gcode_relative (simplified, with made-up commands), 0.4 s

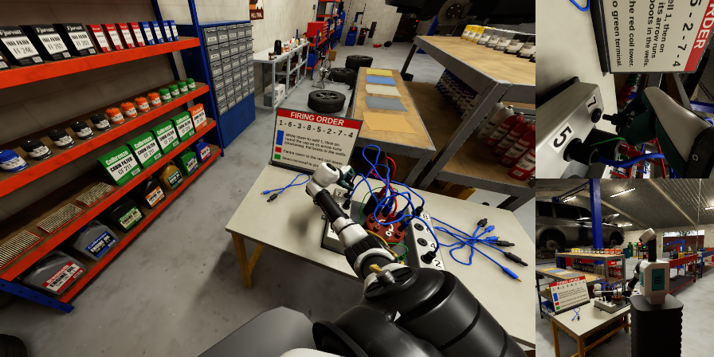R 392 -662 140, -50 -58 -65, 75 -67 2, 7, tips 15 32 123, 16 62 125, 7 45 63, -10 42 56, -22 42 51. Base. Head -30 42. Camera 65 -47 725, 64 -37 -67, -50 -87 0

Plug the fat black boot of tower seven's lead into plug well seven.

G91 G1 X-1.4 Y1.1 Z-11.5 A0.3 B-0.4 C0.0 S0.0
